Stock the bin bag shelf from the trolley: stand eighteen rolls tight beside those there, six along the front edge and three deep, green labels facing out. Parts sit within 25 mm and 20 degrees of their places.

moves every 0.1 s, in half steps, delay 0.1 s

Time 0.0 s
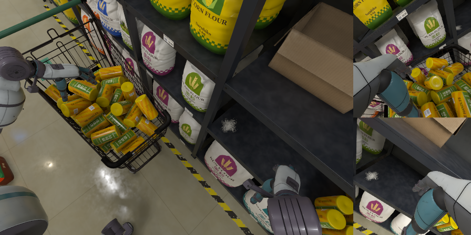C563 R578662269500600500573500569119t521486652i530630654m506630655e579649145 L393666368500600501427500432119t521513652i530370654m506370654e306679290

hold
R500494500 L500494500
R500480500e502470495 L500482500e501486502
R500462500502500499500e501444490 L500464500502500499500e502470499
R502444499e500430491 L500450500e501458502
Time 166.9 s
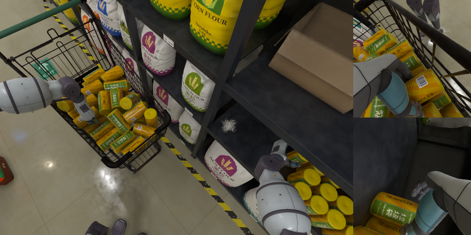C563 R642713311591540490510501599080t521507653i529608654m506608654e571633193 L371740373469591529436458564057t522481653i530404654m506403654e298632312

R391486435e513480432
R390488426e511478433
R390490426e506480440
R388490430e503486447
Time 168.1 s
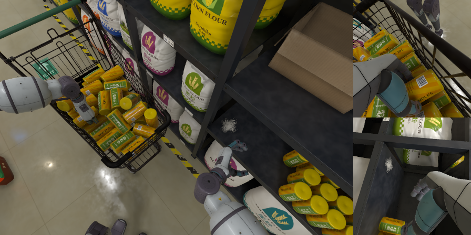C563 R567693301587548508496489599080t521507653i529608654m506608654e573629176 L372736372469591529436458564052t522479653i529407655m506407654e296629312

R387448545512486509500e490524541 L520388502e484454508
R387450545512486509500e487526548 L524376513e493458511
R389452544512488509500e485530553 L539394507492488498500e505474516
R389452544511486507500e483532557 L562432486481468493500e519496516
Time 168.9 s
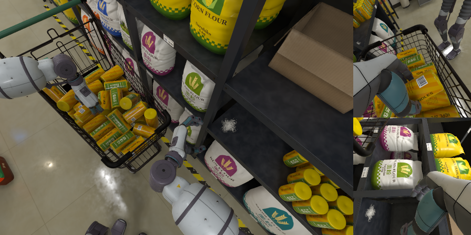C563 R518671321577554535479470593080t521507653i529608654m506608654e565642200 L393704366471596503416473546051t521479653i529407655m505407654e300624318

R389450544512486509500e462532577 L582456488469450491500e529514513
R387450545511486507500e459528579 L580448494469450491500t500478496e530512515
R387450545511486507500e454526582 L580440501467452492500e530508515
R389452544514486508500e450526579 L579434506465454493500
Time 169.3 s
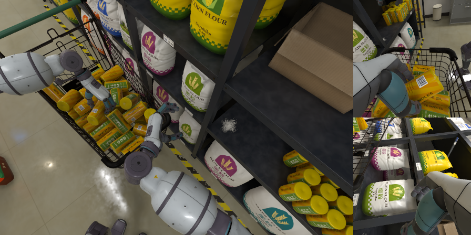C563 R497662329570555545473462588080t521507653i529608654m506608654e558647213 L408696362480595475403484520051t521479653i529407655m505407654e305626320

R389452544514486508500e447524579 L578428514464454494500
R389452544514486508500e444520581 L579420518464454494500
R389450544512486509500e441514580 L578412525464456494500
R389452544511484507500e437512578 L574406530464458494500
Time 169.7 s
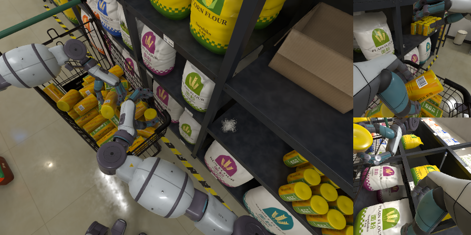C563 R469650340561554558467451580080t521507653i529608654m506608654e543653235 L428677364500583444401490486051t520479653i529408655m505407654e315627325

R397454541513486506500e440508571 L567406534466464495500
R410460536511488507500e446506561 L556416534469470495500
R426468528509490506500e453502547 L545428529476476496500
R443474522508492505500e465500535 L533444524482480497500t503478496
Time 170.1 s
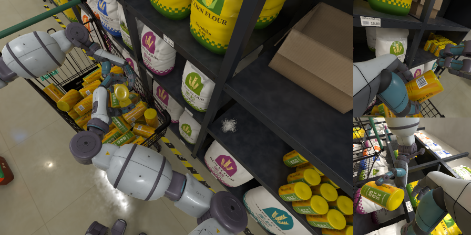C563 R448641349552552567463443573080t521507653i529608654m506608654e531654249 L443658371518567428407488465051t520479653i529408655m505407654e322625330

R462484514505494501500 L523464514487488498500
R484492505 L510486505
L503496501500498500500
R502498499
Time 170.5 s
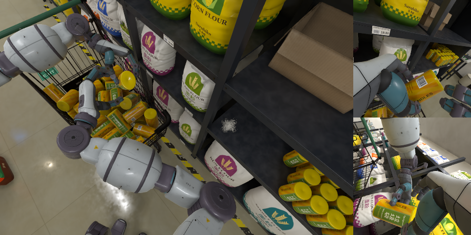C563 R441638351550551570461441570080t521507653i529608654m506608654e528654252 L447652373524561424410485459051t520479653i529408655m505407654e324624331

hold
hold
hold
hold
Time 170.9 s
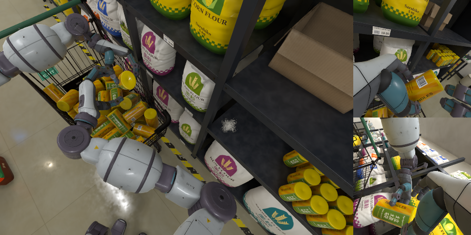C563 R441638351550551571461440570080t521507653i529608654m506608654e528654252 L447651373525561425410486459051t520479653i529408655m505407654e324624331

R500500500
hold
hold
hold
hold
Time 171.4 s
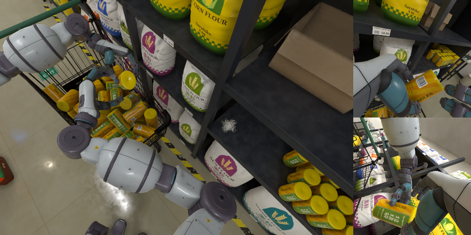C563 R441638351549551571461440570080t521507653i529608654m506608654e528654252 L447652373525561425410486459051t520479653i529408655m505407654e324624331

hold
R503510512504500502500t500501500m500499500
R508522525509502504500t500502500i500498500
R516530535509502504500t500506500i500495500m500498500
R521530539508502502500t500501500i501500500m500499500e505504490
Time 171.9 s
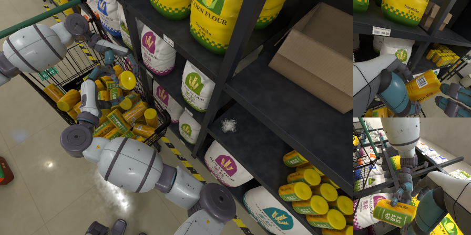C563 R442641355549549572463437568078t522508653i529607654m506608654e527656250 L447652373525561425410486459051t520479653i529408655m505407654e324624331

R524528539
R524526537
R521522527i500501500
R517514520 Lt504478496
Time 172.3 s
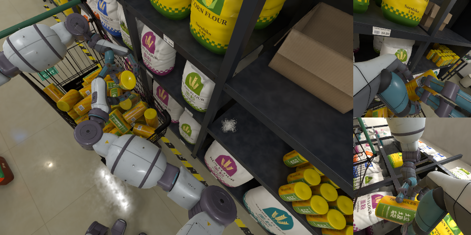C563 R446646362550547573464435567077t521510653i530607654m506607654e528656249 L447652373525562425410486459051t520479653i529408655m505407654e324624331

R509506511
hold
hold
hold
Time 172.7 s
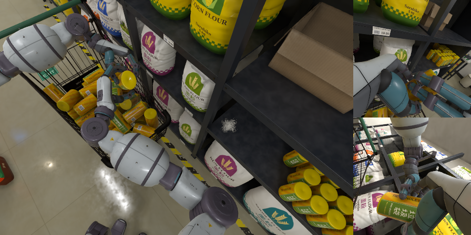C563 R449648365549547573464435567077t521509653i530607654m506607654e529656248 L447652373525561425410486459051t521479653i529408655m505407654e324624331

hold
hold
hold
hold
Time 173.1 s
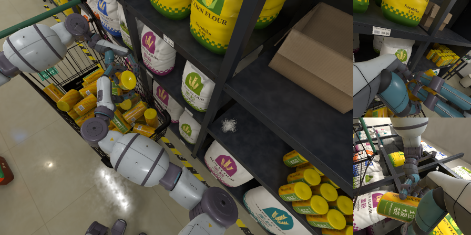C563 R448648365549547573464435567077t521509653i530607654m506607654e529656248 L447652373525561425410486459051t522479653i529408655m505407654e324624331

hold
hold
hold
hold
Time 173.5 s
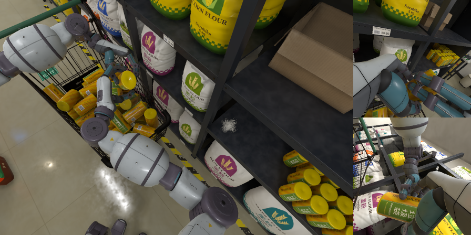C563 R448648365549547573464435567077t521509653i530607654m506607654e529656248 L447652373525561425410486459051t522479653i529408655m505407654e324624331

hold
hold
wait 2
Lt501477496
hold
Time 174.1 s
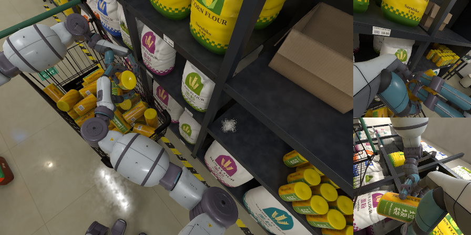C563 R448648365549547573464435567077t521509653i530607654m506607654e529656248 L447652373525561425410486459051t521479653i529408655m505407654e324624331

Rt500502500i500497500m500498500
Rt500505500i500494500m500495500
hold
Rt500504500i500499500m500495500
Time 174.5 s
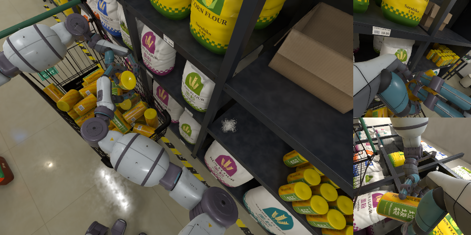C563 R448648365549547573464435567071t522512653i530604654m506604654e529656248 L447652373525561425410486459051t521479653i529408655m505407654e324624331

Rt500501500i500499500m501500500 L498498501
Rt500510500i500493500m500497500
Rt501519498i500487499m500494499
Rt501524497i499483499m500492499
Rt501522497m500492499
Rt501523496i499482498m500489498
Rt501522497
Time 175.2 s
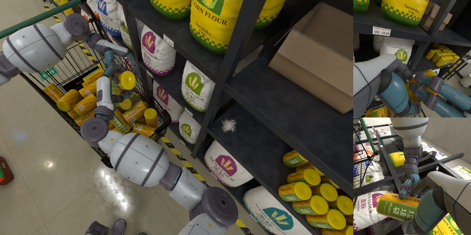C563 R448648365549547573463435567063t521517653i530600655m506601654e529656248 L447652373524561425410485459051t521479653i529408655m505407654e324624331

hold
Ri500486498
Lt502485498i500510498m500505499
Lt500496500i500502500m500501500
Lt499500500i500499500m501500500
L500498500t499500500m500500499
Rt501523496i500484498m500490499 Lt500500499m500500499
L500498500i500501500
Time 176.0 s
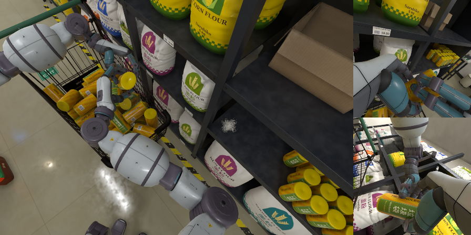C563 R448648365549547573463435567056t522520653i530597654m506598653e529656248 L447651373525561425410485459057t520482654i529404655m506404654e324624331

Lt500502500i500498500m500498500
L499498503t500505500i500493499m500493500
Lt501508500i500489499m500489500
Lt501510500i500488499m500488500
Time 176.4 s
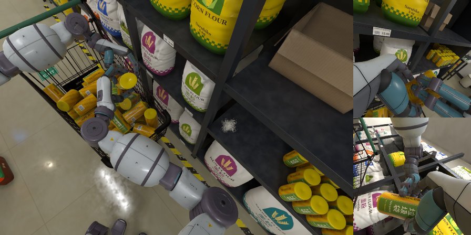C563 R448648365549547573464435567053t521521653i530594654m506595654e529656248 L447651374525561425410486459066t520486653i529400655m505400654e324624331

R500498500 L500500500t501510500i500490500m500490500
Rt502522496 Lt500509500i500491500m500491500
L498498501t500509500i500491500m501490500
Lt500510500i500490500m501489500
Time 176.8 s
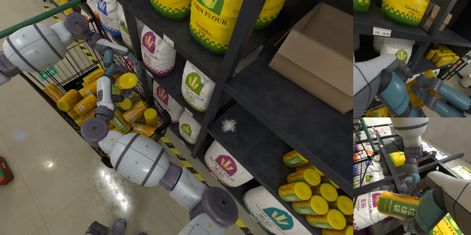C563 R449648365549547573464435567052t521521653i530594654m506594654e529656248 L447651374525561425410486459091t521498653i530386654m505386654e324624331

R505502497 L499494505t500511500i500491501m500489500
R522508487497504499500e516496488 L494482520t500511499i500493500m500489500
R545518473495506499500e531494474 L486470539t500510497i500490498m500489499
R567526460491508496500e545494454 L474458558501498502500t500511495i500489495m500489496
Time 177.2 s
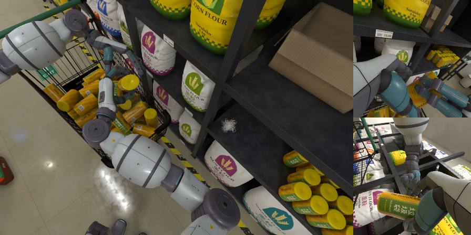C563 R453650362551548571465437569052t521522653i530594654m506594654e532655245 L445647378525561425410486459119t521514652i530375655m506371654e326622332

R587536450488510496500e554496439 L456470562503494505500t500510494i500484493m500489494
R599538443486510497500e560492429 L425504550506486510500t500511494i500485492m500489493
R603546438485512498500e562490421 L399546533508480516500t502512493i500486490m500489492
R602544436485514495500e559486420 L386558527507476519500t504511494i500486490m500490493
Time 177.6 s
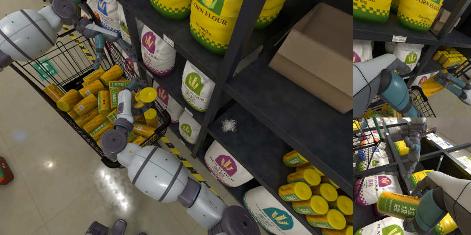C563 R474659351557554562468445577052t521522653i530594654m506594654e545654230 L430649389527566429416481450119t522527645i529359649m506357646e319618331

R602540436487514494500e556480419 L386558524508476521500t502507495
R606546436485512495500e554478419 L389564525508476521500t498503497m500497498
R609548437484512496500e551474418 L392564523508476521500
R607544438485514495500e546470418 L393562525508476521500
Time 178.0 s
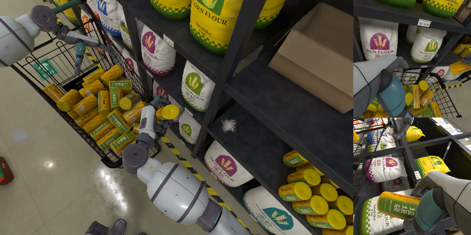C563 R494668338564557552473453584052t521522653i530594654m506594654e554651217 L409660394529572437428473436119t523534641i529351642m506351642e306615325

R607542438485514495500e540466420 L392560526507476519500
R604546437485514495500e539466421 L389564525505476520500
R604548437485514495500e535464423 L391564524505476520500
R605546439485512495500e530462426 L392562526505476520500
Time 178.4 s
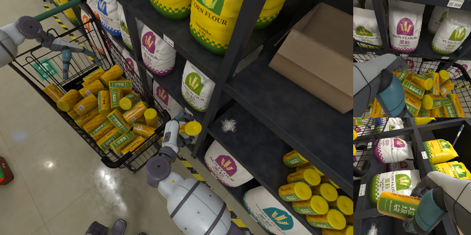C563 R517678325570559540480463591052t521522653i530594654m506594654e564644199 L386674400528579445445467423119t521533640i529351641m506351642e294612317

R607546438485512495500e527462428 L392562526503476521500
R607546438485514495500e522462433 L391566524503476521500
R607544438485514495500e520460436 L393562525503476521500
R607544438485514495500e518460440 L393560525503476521500
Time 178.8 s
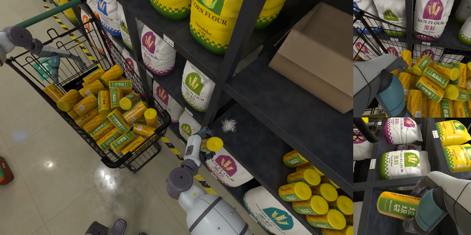C563 R543688309576560525488475596052t521522653i530595654m506594654e571633180 L360689406525585453468461414119t521533640i529351641m506351642e285609311

R606550436485512495500e514464445 L399562522502476520500
R607544438485512495500e511466449 L410552522503478517500
R607544438485512495500e508468455 L424544518502482515500
R607546438485514495500e507470461 L441536515502486511500
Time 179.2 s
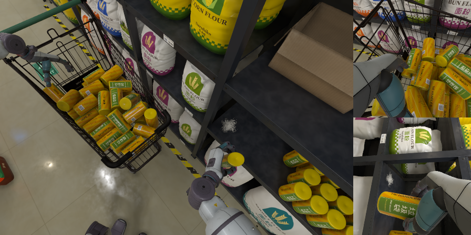C563 R566699295580559511496486599052t521522653i530595654m506594654e574626169 L340701411522588457487459410119t521533640i529351641m506351642e283610309

R607546438487514494500e504474465 L458526511502490508500
R604546437487512494500e502478468 L479514503
R606546443485512495500e503482477
R611538468488510496500 L500498500
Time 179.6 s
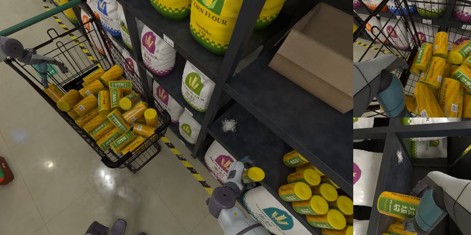C563 R590709282583555498505497600052t522522653i530595654m506594654e575621162 L334704412521589459493460409119t521533640i529351641m506351642e283610308

R614532499492508498500
R612522535
R605514558
R591510562e500516551
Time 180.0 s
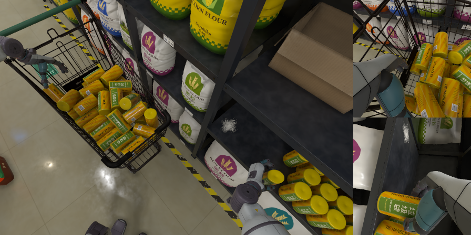C563 R614715287584554492509501600052t522522653i530595654m506594654e574623168 L334704412521589459493460409119t521533640i529351641m506351642e283610308

R574508553e501512548 L500500500
R555504541
R538502528
hold
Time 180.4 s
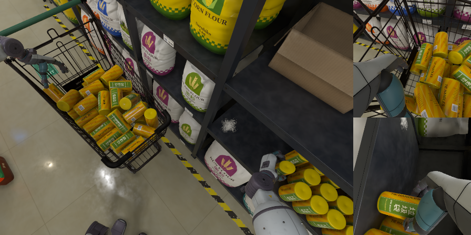C563 R626717295583555492509501600052t522522653i530595654m506594654e574625175 L335704412521589459493460409119t521533640i529351641m506351642e283610308

R503496505
hold
hold
hold
R500500500
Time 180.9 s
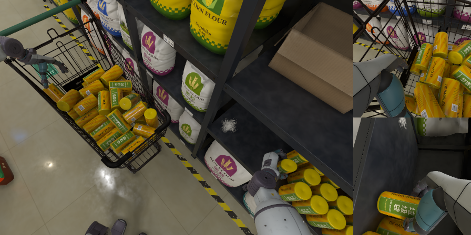C563 R628717297584554493508500600052t522522653i530595654m506594654e574626176 L334704412521589459493460409119t521533640i529351641m506351642e283610308

R500498500
hold
hold
hold
R514500501500498500500 L510510494500502507500
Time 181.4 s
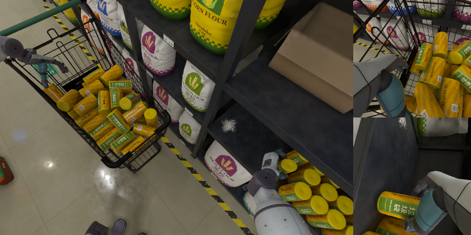C563 R628716297584554493508500600052t522522653i530595654m506594654e574626176 L334704412521589459493460409119t521533640i529351641m506351642e283610308

R532502502498498501500 L522524489499506517500
R544504504497498502500 L535540481498510524500
R543506505498496501500t503521496i499485497 L538552475500512528500
R534510503 L530568468501508521500
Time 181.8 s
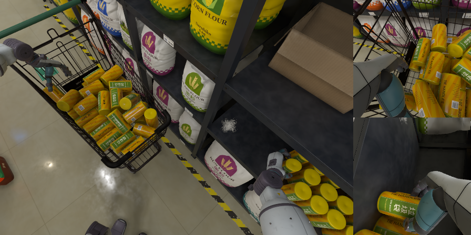C563 R635717297583555493507502600052t522522653i530595654m506594654e574626177 L339711409507590458494458409119t521533640i529351641m506351642e286612310

R522512501 L513576464501504509500
R509506499500500500500 L502572464499502503500
L497558472e502512496
L498544480
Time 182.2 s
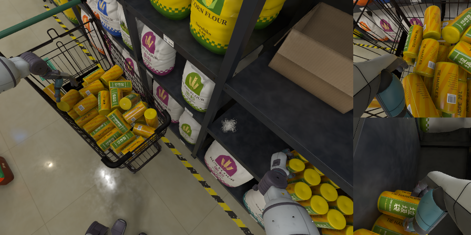C563 R638719298583555494506502600052t523522653i530594654m506594654e574627179 L341726402499591458494458410119t521533640i529351641m506351642e288617310

L501530486
Rt500521496 L502518492
hold
hold
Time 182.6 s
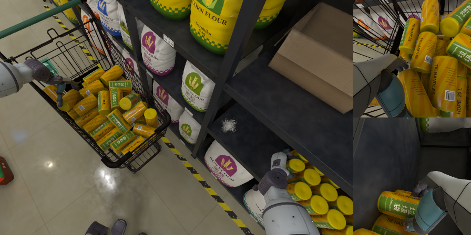C563 R639719298583555494506502600052t522522653i529594654m506594654e574627179 L342731399499591458494458410119t521533640i529351641m506351642e288619310

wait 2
Rt501516498i500489498m500496499 Lt500498501i500505503m500502502
Rt500505500i500496500m500499500 Lt500495503i500508505m500505504
Rt500499500i500501500m500501500 Lm500505504
Lt500497502i501506504m500506504
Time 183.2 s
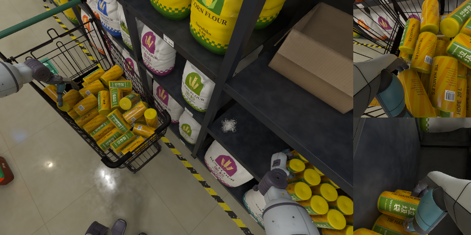C563 R639719297583555494506502600053t522521653i530595654m505594654e574627179 L342731400499591458494458410119t521532641i529355644m506352644e288619310

Ri500501500m500501500 Lt500503498i501505503m500506503
Rt500501500m500501500 Li500505503m500505503
Rt500499500i500502500m500503500 Li500499500m500505503
Rt500495500i500506500m500507500 L499500498t500501499i500499499m500504503
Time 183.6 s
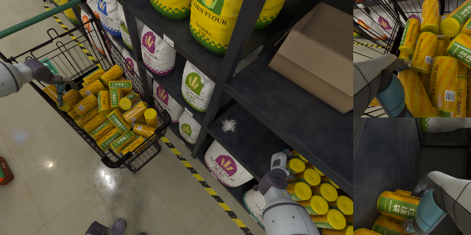C563 R639719297583555494506502600058t522518653i530597654m505596654e574627179 L341731400499591458494458409119t521532641i530360648m506360648e288619310

Rt500490500i500511500m500511500 Lm500504503
Rt500488500i500511500m500510500 Lm500504503
Rt500493500i500506500m500508500 L500500500m500502501
Rt500498500i500501500m501505500 Lt500496502i500503501
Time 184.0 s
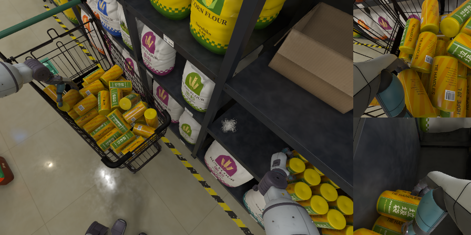C563 R638719297583555494506502600077t522509653i530607655m505606654e574627179 L341731399499591458494458409119t522532641i530359647m506364652e288618310

Lt500491505i500506503m500503500
Lt500487505i500509503m500505500
Rm500501501 Lt500490504
Rm500500501 Lt500490503i500509504m500507502
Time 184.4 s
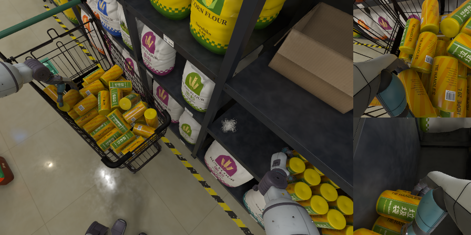C563 R639719297583555494506502600082t522507653i530609655m506610654e574627179 L341731400499591458494458409119t521523645i530364649m506366652e288619310

Rm499499501 Lt500493502m500507502
Lt500494502i500508504m500508502
Rm499498500 Li499509503m500507502
hold
